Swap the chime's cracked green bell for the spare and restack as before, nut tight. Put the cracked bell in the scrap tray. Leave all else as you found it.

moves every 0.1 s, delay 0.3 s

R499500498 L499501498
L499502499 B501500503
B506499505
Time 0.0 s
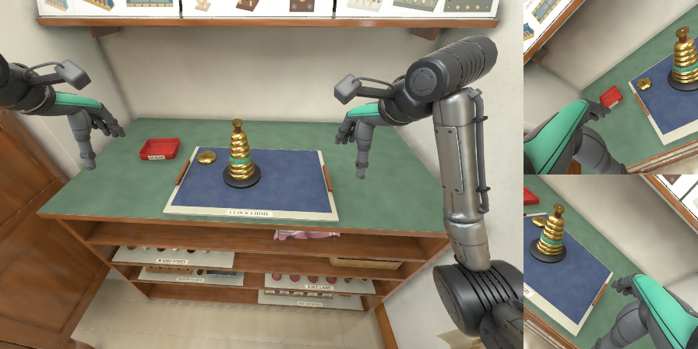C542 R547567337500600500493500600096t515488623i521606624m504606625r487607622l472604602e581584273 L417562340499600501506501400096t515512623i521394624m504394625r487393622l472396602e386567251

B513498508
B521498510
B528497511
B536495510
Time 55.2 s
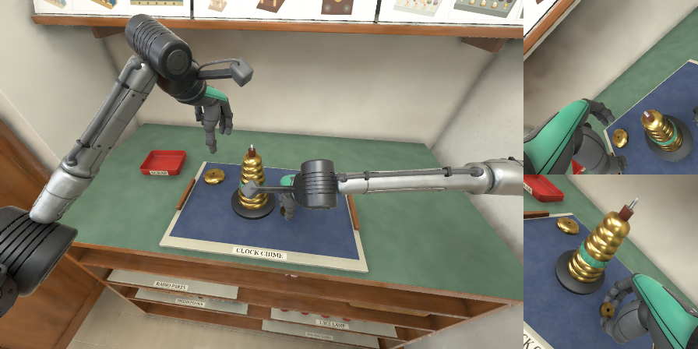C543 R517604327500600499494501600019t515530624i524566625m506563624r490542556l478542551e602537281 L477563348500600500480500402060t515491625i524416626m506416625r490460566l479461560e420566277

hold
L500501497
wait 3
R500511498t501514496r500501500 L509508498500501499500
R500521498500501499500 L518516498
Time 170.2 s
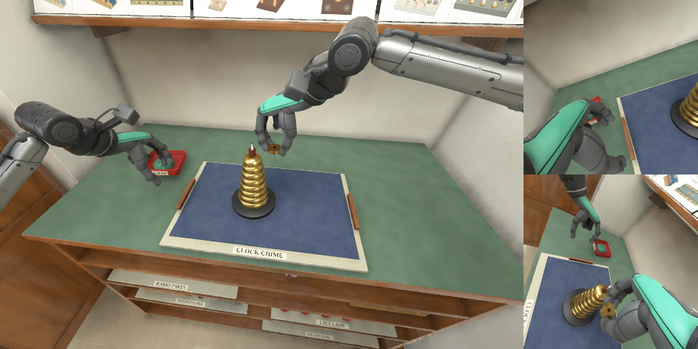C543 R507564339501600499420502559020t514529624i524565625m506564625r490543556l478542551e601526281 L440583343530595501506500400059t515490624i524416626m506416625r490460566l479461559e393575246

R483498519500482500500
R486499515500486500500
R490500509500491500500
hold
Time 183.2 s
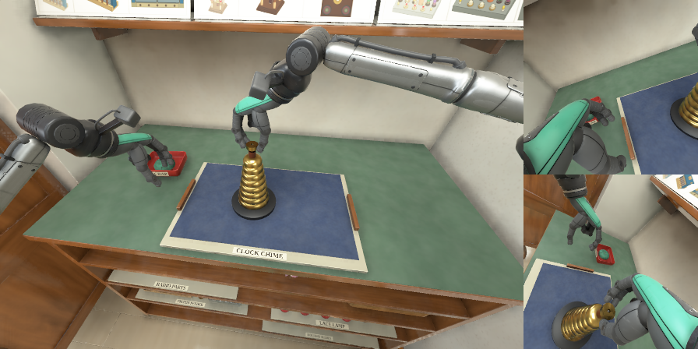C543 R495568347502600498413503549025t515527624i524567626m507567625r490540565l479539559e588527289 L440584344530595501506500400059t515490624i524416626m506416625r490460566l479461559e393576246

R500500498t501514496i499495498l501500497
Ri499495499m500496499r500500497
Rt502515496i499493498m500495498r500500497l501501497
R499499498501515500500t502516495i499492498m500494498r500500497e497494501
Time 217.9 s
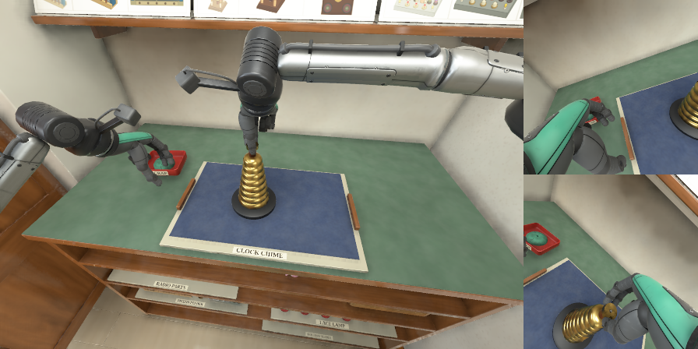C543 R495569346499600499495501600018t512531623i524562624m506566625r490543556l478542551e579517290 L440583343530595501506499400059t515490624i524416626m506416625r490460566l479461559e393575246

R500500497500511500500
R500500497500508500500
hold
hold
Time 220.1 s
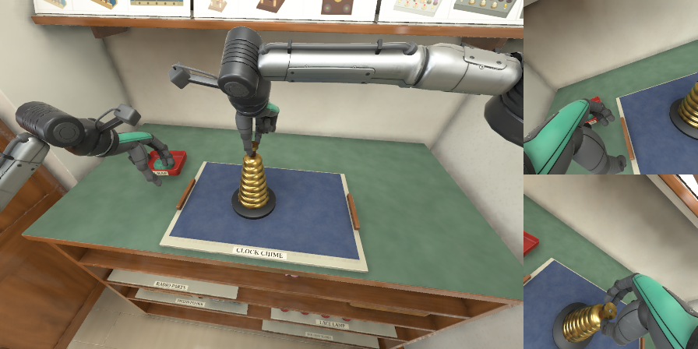C543 R495569346499600499517501599030t514525624i525568625m506573625r490543556l478542551e574516292 L440583343530595501506500400059t515490624i524416626m506416625r490460566l479461559e393575246

Rl501499504
Rm500499500l500500502
Rr500500501l500500501
Rr500500501
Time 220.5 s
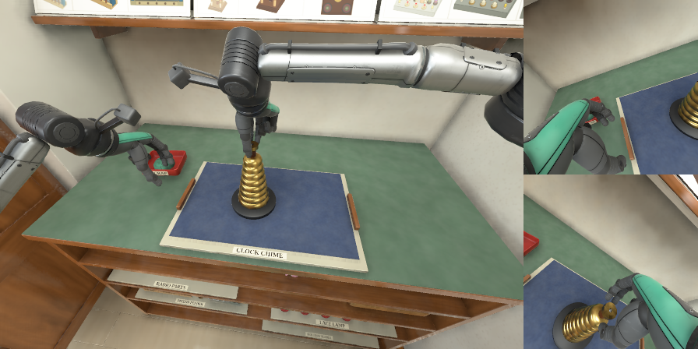C543 R495569346499600499517501599038t514520624i524574626m506574625r490540563l479539557e574516292 L440583343530595501506500400059t515490624i524416626m506416625r490460566l479461559e393575246

R500496498
R501485497
R506476496500499500500t500496500i500505500m500504500
R518476493500497500500t500491500i500510500m500510500
R531481491500495500500t500485500i500515500m500515500e525496491
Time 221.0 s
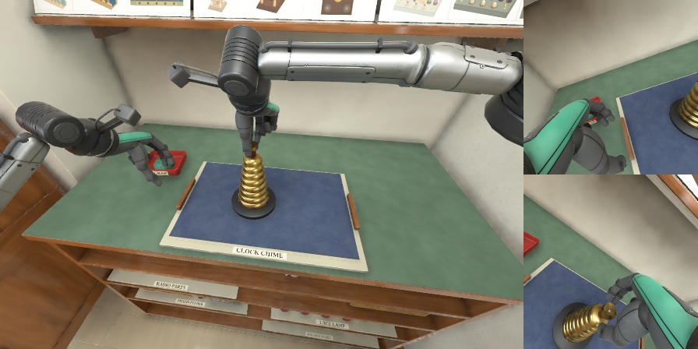C543 R495568346499600499517501599038t515520625i524573625m506573625r490540566l479539559e574516292 L440583343530595501506500400059t515490624i524416626m506416625r490460566l479461559e393575246

R542485489500494500500t500483500i500517500m500517500
R548487487500493499500
R550490486500492499500
R549489486500492499500
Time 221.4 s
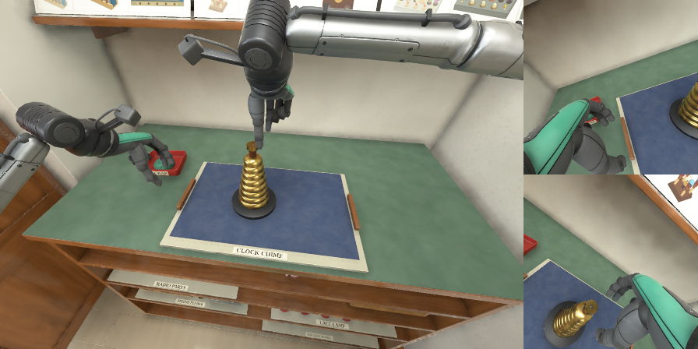C543 R503559344499600499512501599060t515509625i524585625m507585626r490540566l479539559e581513289 L440584343530595501506500400059t515490624i524416626m506416625r490460566l479461559e393576246

R548489486500492499500
R544490487499493499500
R536491490499495499500e521505481
R524494493499496500500
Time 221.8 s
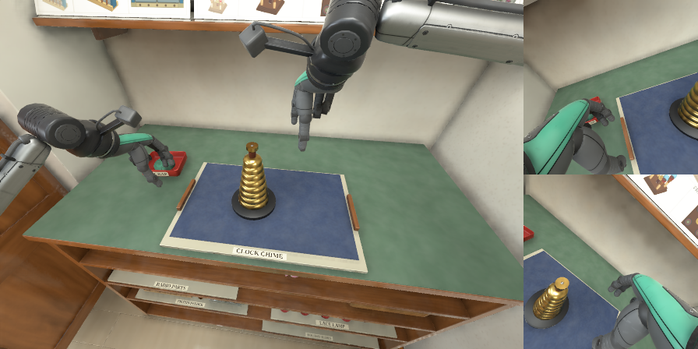C543 R523555339500600500502500600079t515500625i524594625m507594625r490540566l479539559e600515279 L440584343530595501506499400059t515490624i524416626m506416625r490460566l479461559e393575246

R512497496500498500500
hold
hold
R499501498 L499501498
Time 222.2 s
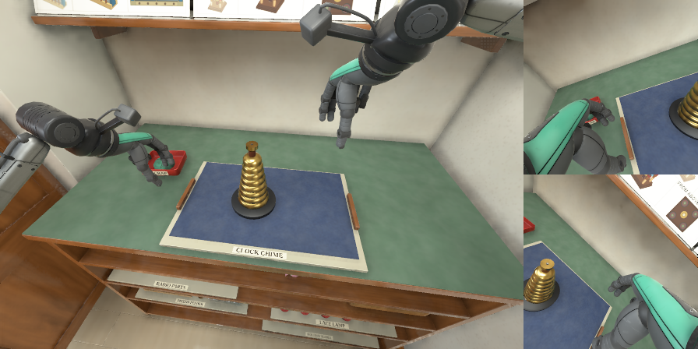C543 R536551336500600500495500600079t515500625i524594625m507594625r490540566l479539559e612517268 L440583343530595501506499400059t515490624i524416626m506416625r490460566l479461559e393575246

hold
hold
hold
hold
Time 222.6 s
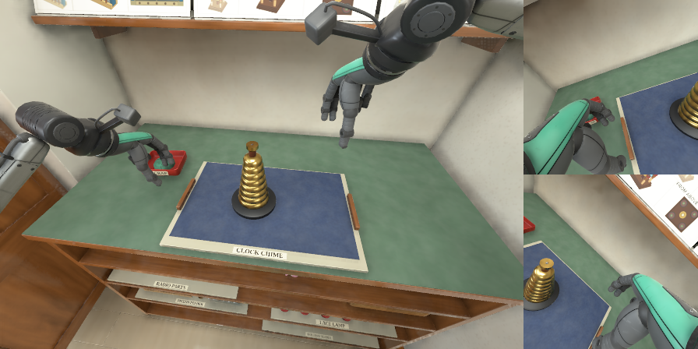C543 R536551336500600500495500600079t515500625i524594625m507594625r490540566l479539559e613517268 L440583343530595501506500400059t515490624i524416626m506416625r490460566l479461559e393575246

hold
hold
hold
hold
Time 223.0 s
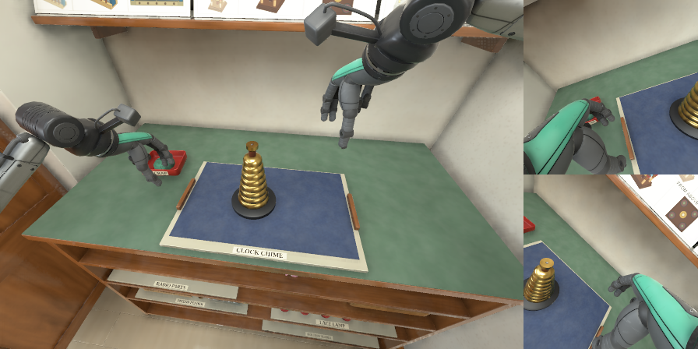C543 R536551336501600500495500600079t515500625i524594625m507594625r490540566l479539559e613517268 L440583343530595501506500400059t515490624i524416626m506416625r490460566l479461559e393575246

hold
hold
hold
hold
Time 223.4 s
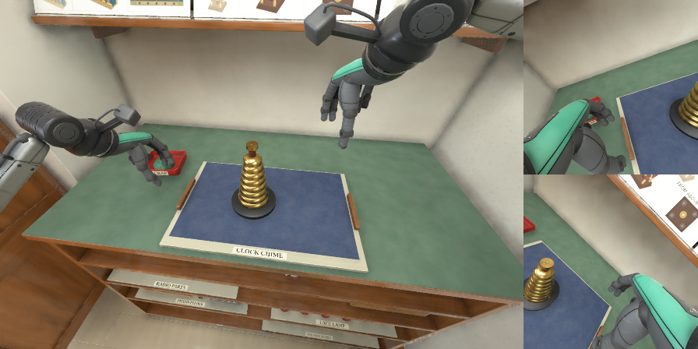C543 R536551336501600500495500600079t515500625i524594625m507594625r490540566l479539559e613517268 L440583343530595501506500400059t515490624i524416626m506416625r490460566l479461559e393575246

done
